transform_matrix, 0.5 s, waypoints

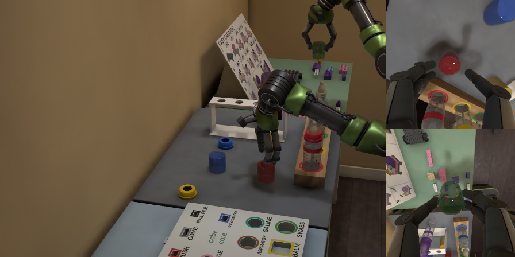R 426 -530 201, 1 0 -100, -100 0 -1, 41, tips 0 -29 146, 12 29 146, -12 29 146. L 507 94 83, 0 0 -100, 50 -87 0, 55, tips 0 36 145, 12 -36 147, -12 -35 147. Base. Camera 285 1402 831, 28 -85 -45, -96 -29 -5
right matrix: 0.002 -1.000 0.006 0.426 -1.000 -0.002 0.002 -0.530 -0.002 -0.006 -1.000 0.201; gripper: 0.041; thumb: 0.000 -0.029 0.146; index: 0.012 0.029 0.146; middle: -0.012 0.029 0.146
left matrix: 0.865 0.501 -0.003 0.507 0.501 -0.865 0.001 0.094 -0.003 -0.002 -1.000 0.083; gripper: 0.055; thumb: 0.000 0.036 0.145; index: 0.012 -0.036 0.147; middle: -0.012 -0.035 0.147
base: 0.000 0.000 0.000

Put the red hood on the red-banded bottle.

right gripper: 0.026; thumb: 0.000 -0.020 0.143; index: 0.012 0.021 0.145; middle: -0.012 0.020 0.144
left matrix: 0.865 0.501 -0.002 0.506 0.501 -0.865 0.002 0.095 -0.001 -0.002 -1.000 0.043; thumb: 0.000 0.037 0.145; middle: -0.012 -0.035 0.146
